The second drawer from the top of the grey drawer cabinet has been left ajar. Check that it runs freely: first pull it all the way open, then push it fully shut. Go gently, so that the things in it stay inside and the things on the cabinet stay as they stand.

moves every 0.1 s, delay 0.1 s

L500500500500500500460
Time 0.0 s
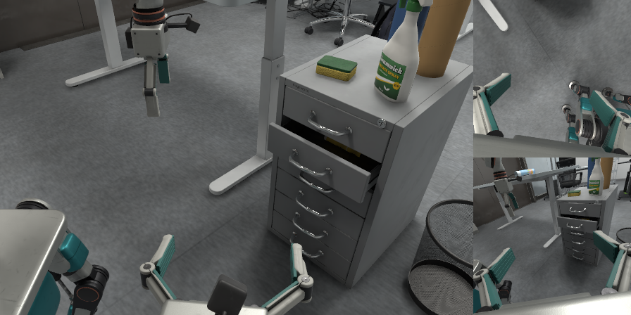C538 R504594329512522597599497489144e423595227 L462609449500600500499500400144e417499505

L506502500500501499460
L517506500499503496460
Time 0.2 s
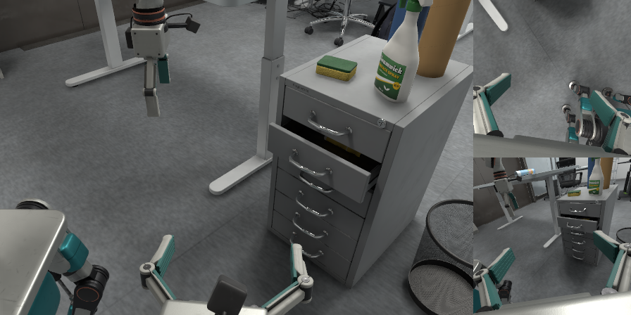C538 R504594329512522597599497489144e423595227 L462609449500600500499500400144e417499505

L531511500499506493460
L544515500498510488460e488561508
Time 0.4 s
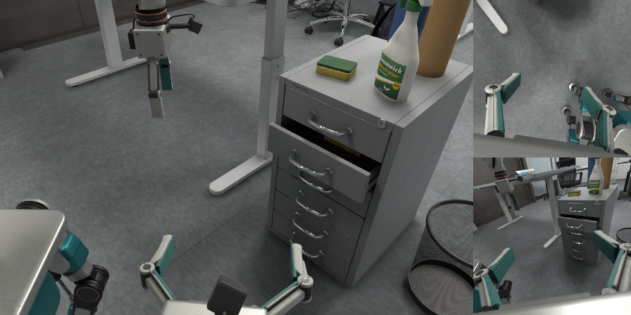C538 R504594329512522597599497489144e423595227 L464610449502600500497500400106e417501505

L554517501499512485460e478588506
L559517501500515482460e473600500
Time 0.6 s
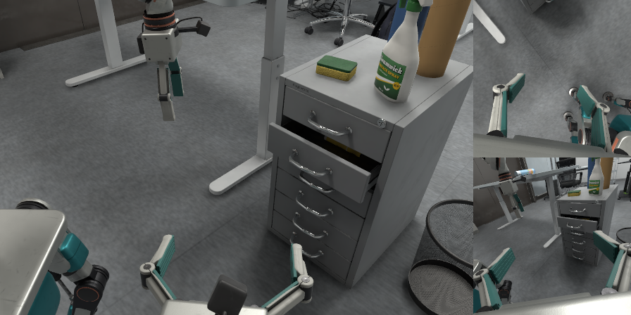C538 R504594329512522597599497489144e423595227 L471612449508600498492499400097e416508507

L561517501501516480460e478596491
L561517501503517480476e486582486
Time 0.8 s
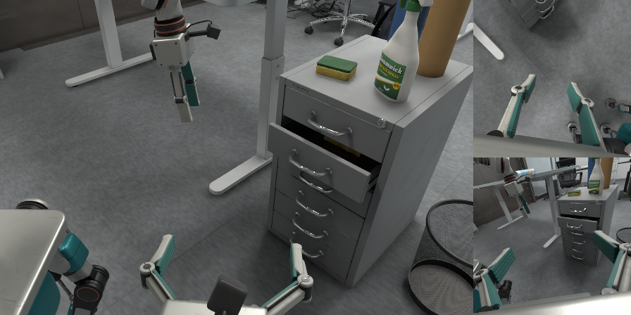C538 R504594329512522597599497489144e423595227 L481615449517598497483499401059e412524507

L560517502506517480500e494570482
L559518501508517481500e500564480
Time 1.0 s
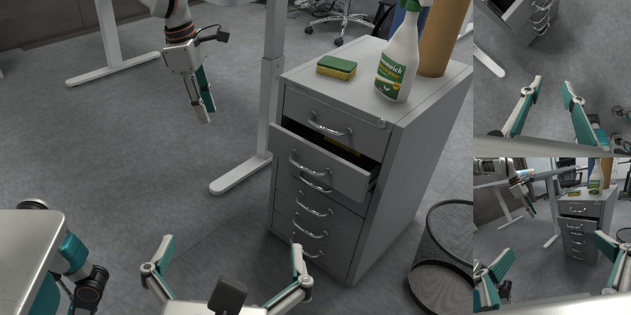C538 R504593329512522597599497489144e423595227 L490618449527596496475503403040e409538506

L559520499510518483500e506561477
L559522497511519484500
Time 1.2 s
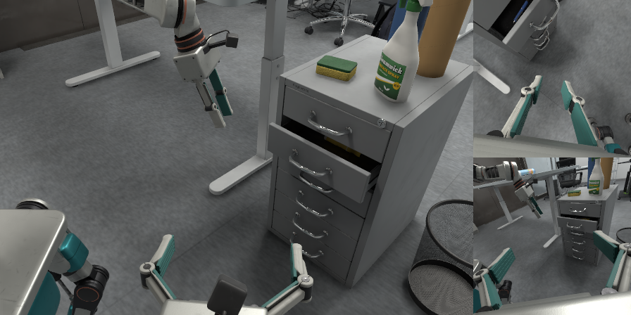C538 R504594329512522597599497489144e423595227 L499621449536593497466510406040e409549503

L559525493512520487500
L558528487514520489500
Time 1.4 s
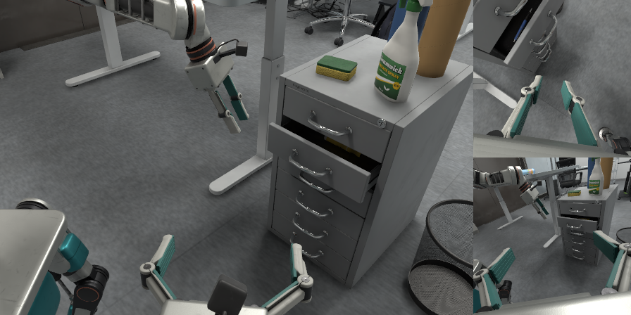C538 R504594329512522597599497489144e423595227 L509624449543590498458518411040e410558499

L558532483514520493500
L560534481514521495500
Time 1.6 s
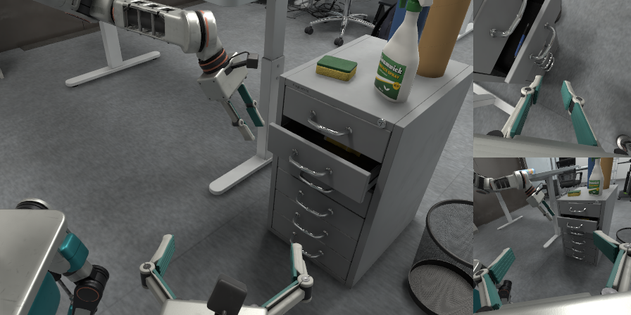C538 R504593329512522597599497489144e423595227 L518629447547588500450527418040e414566494

L558533485512518497500
L553531491509515498500
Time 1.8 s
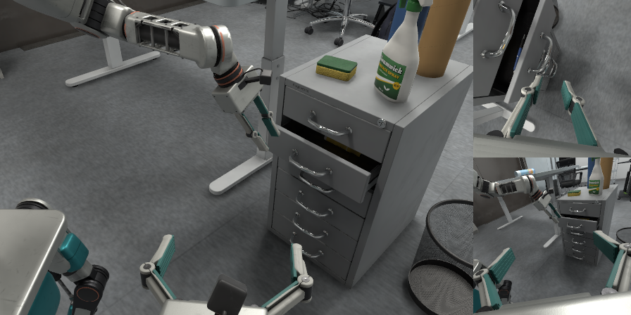C538 R504594329512522597599497489144e423595227 L525633445549587500444532424040e420574488

L542526497506510499500
L532521502
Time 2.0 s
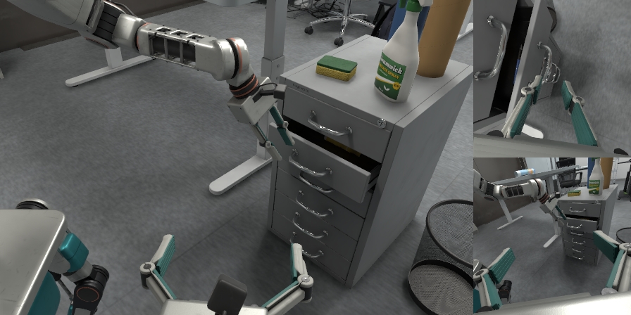C538 R504594329512522597599497489144e423595227 L536640443550587501436537433040e427578482

L520514503
hold
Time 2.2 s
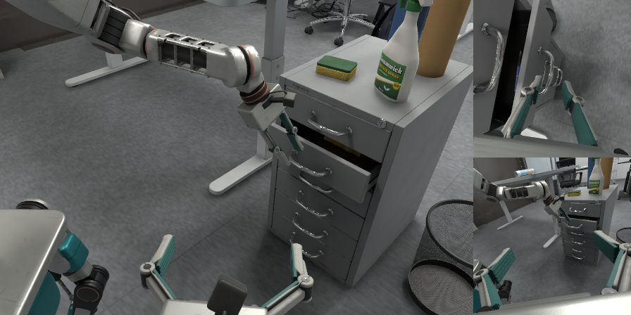C538 R504594329512522597599497489144e423595227 L540643443550587501434538435040e431580479

L504503501
hold
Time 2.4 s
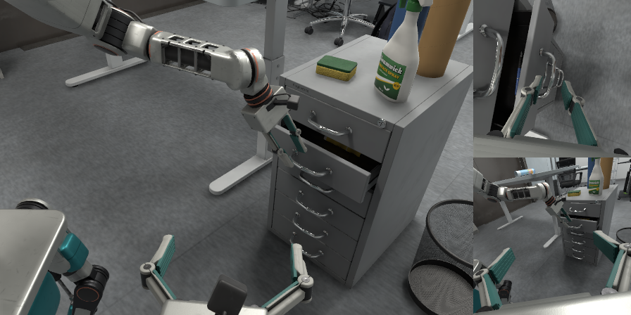C538 R504594329512522597599497489144e423595227 L542644444550587501434539436040e432580477

hold
hold
L505509500
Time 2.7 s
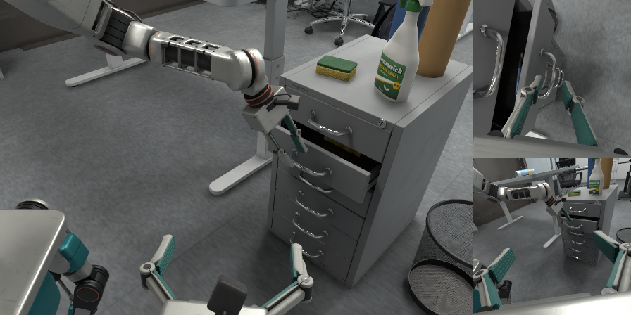C538 R504594329512522597599497489144e423595227 L542645444550587501434539436040e433580477

L510518499
L514527499
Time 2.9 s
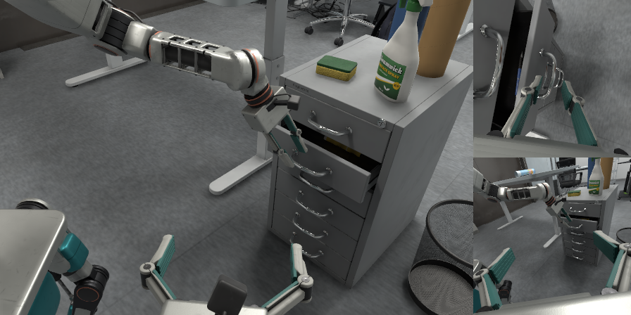C538 R504594329512522597599497489144e423595227 L542645444550586501434539436040e433581477

L516529500
L514526499
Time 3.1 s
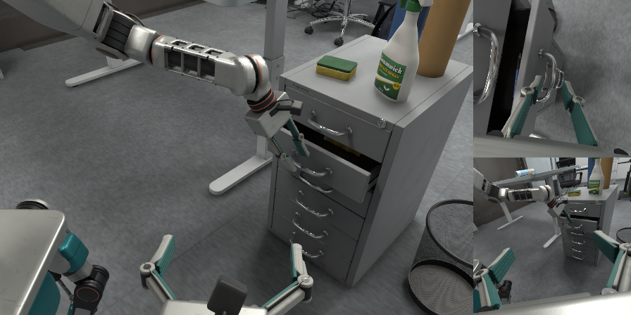C538 R504594329512522597599497489144e423595227 L545649444550587501434539436040e434582475

L512521500
L508514500
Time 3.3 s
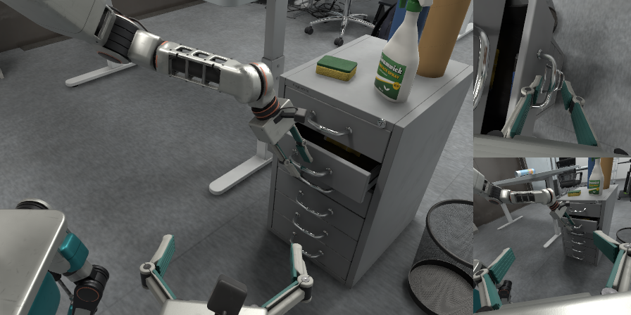C538 R504594329512522597599497489144e423595227 L547653444550587501434539436040e436584472

hold
hold
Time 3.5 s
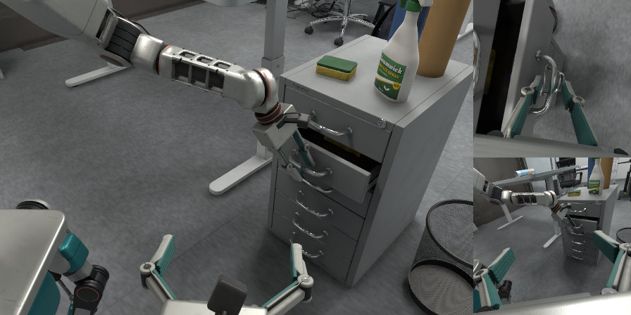C538 R504594329512522597599497489144e423595227 L548656443550587501434539436040e438584470

L500500500
hold
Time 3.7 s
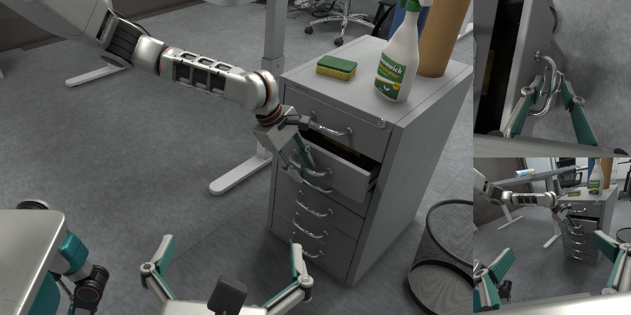C538 R504594329512522597599497489144e423595227 L549657443550586501434539436040e438585470

hold
L500500500500500500460
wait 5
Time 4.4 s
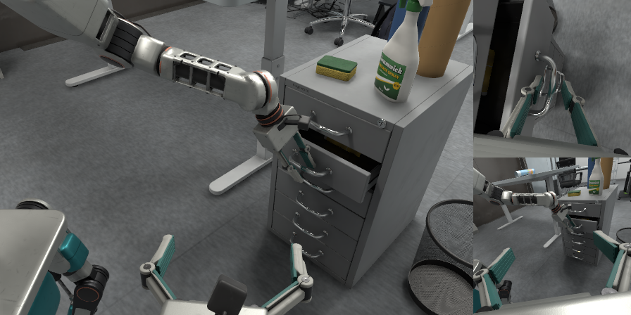C538 R504594329512522597599497489144e423595227 L549657443550586501434539436040e438585470

hold
hold
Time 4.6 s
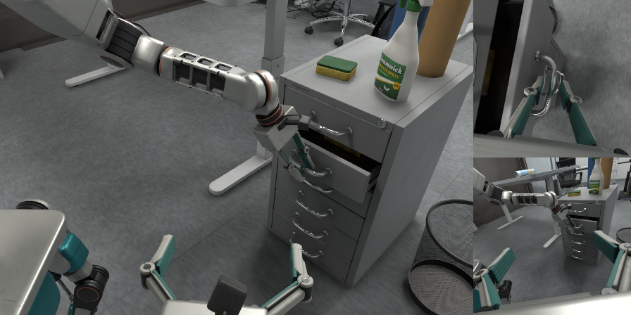C538 R504594329512522597599497489144e423595227 L549657443550586501434539436022e438585470

hold
hold
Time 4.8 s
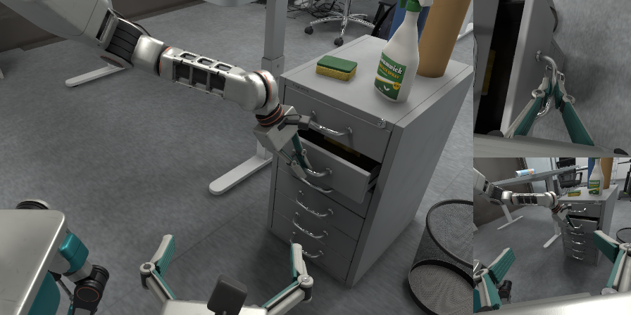C538 R504594329512522597599497489144e423595227 L549657443550586501434539436012e438585470

L498500498
L495500496
L490500491
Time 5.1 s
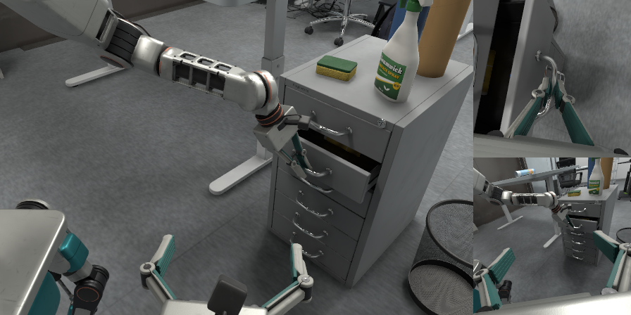C538 R504594329512522597599497489144e423595227 L549657443550586501434539435012e438585470

L485500485
L480500481500501501500
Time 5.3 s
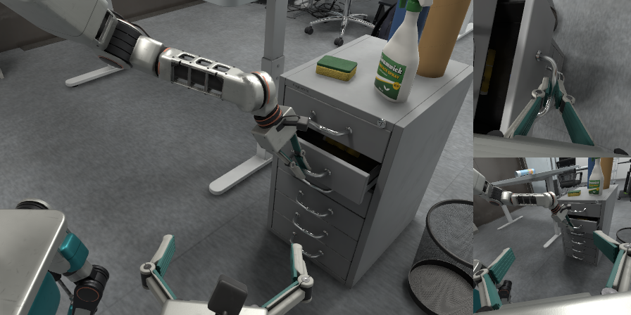C538 R504594329512522597599497489144e423595227 L548657442551586501435539435012e437585470

L476500476
L471500471499501502500
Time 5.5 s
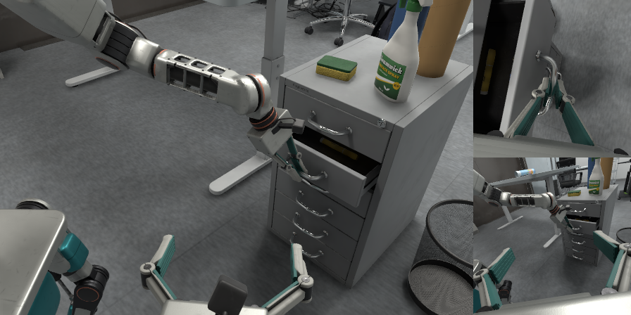C538 R504594329512522597599497489144e423595227 L546657440551586501435539435012e435586470

L466500466
L462500463498501503500
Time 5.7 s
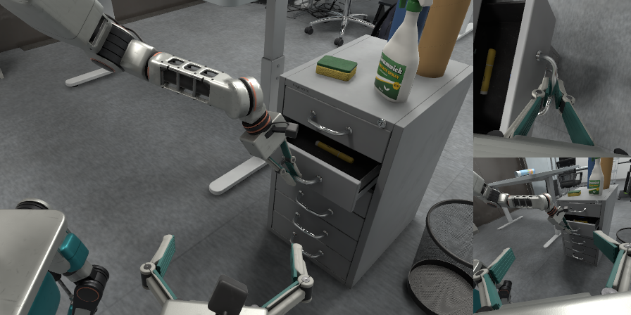C538 R504594329512522597599497489144e423595227 L540657435550586501435539435012e433587470

L461501461
L460501461
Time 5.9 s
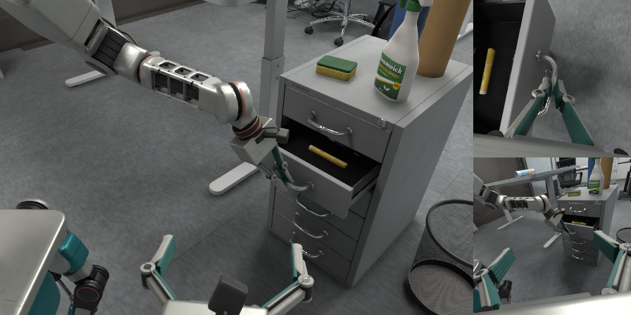C538 R504594329512522597599497489144e423595227 L534657429550587501435538434012e429589469

L460501461498501503500
L460501461
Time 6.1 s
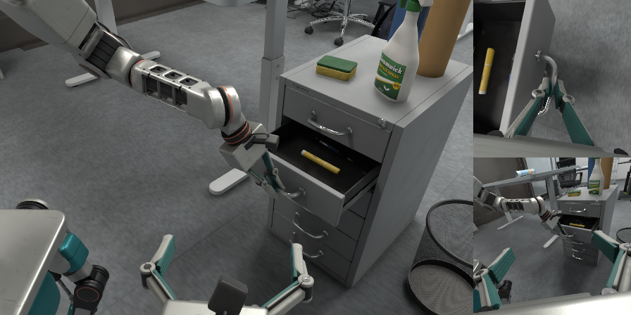C538 R504594329512522597599497489144e423595227 L528657423549587500435537434012e426591468

L460501461
L460501461498502503500
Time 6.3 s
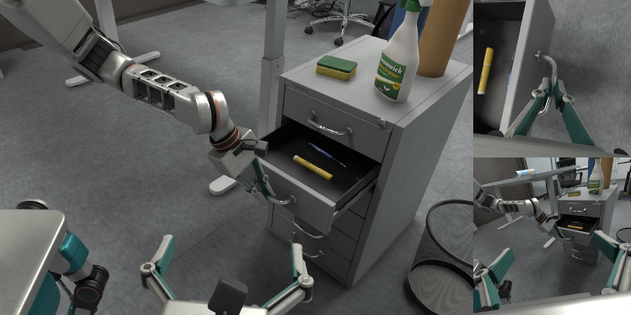C538 R504594329512522597599497489144e423595227 L523657418549587500435536434012e423592467

L460501460
L461501462
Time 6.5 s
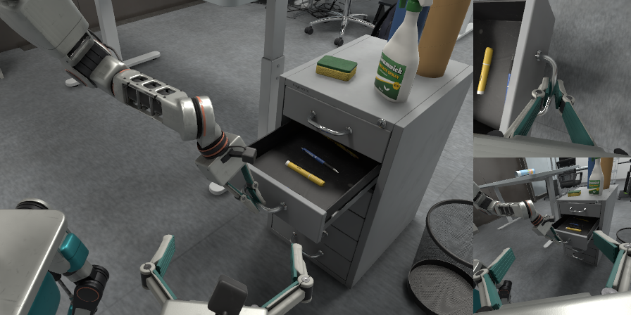C538 R504594329512522597599497489144e423595227 L515657410548588499434535433012e419594465

L464501464499501503500
L466501467
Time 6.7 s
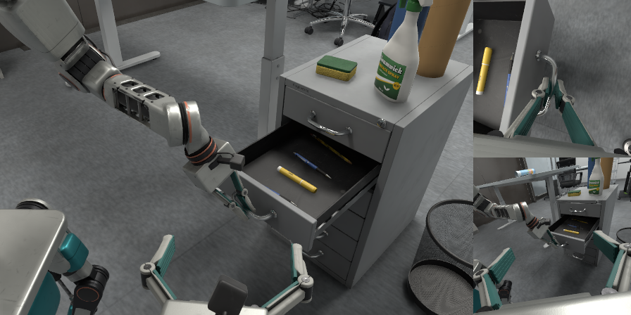C538 R504594329512522597599497489144e423595227 L509657404548588498434534433012e416596463

L470501471499501503500
L474501475
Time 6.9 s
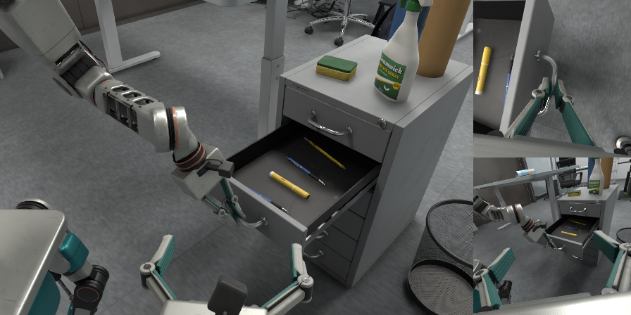C538 R504594329512522597599497489144e423595227 L504657399547588498434534433012e413598460

L478501479499501502500
L482501483
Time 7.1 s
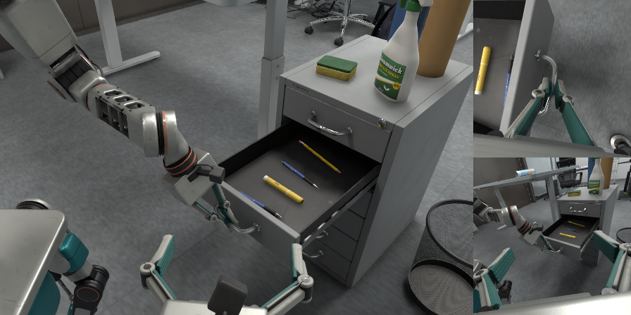C538 R504594329512522597599497489144e423595227 L500657395546589498434533433012e411600457

L486501486
L489501489499501502500
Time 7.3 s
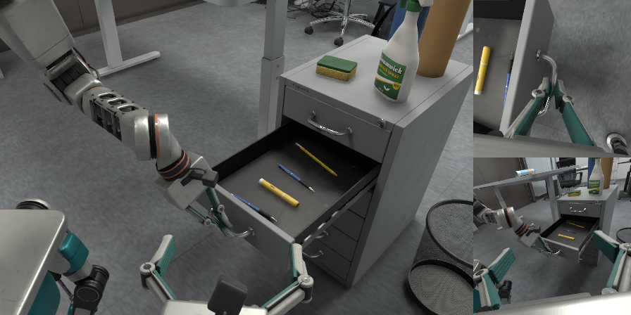C538 R504594329512522597599497489144e423595227 L497657393546589497433533433012e409601456

L491501491
L493501493
